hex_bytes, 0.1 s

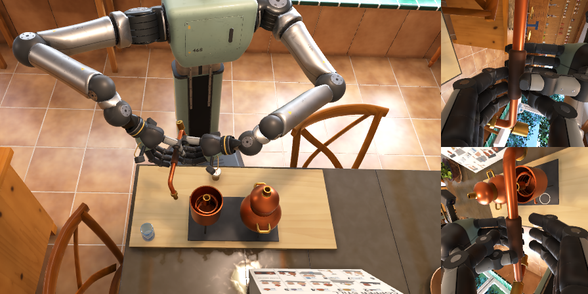R -93 1010 655, 63 77 -8, -76 64 10, 42, tips 0 -30 145, 23 29 146, 0 29 146, -23 29 147. L -77 1015 680, -93 35 10, -35 -94 5, 16, tips 0 18 144, 23 -16 146, 0 -15 146, -23 -12 147. Base. Camera 2164, 4 82 56, 100 -5 0

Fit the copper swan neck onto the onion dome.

800800800800800800BAA8008268008007DA8008007CD8008007CD800800800800800800800FD4800800800800800800800800800800800800800800800
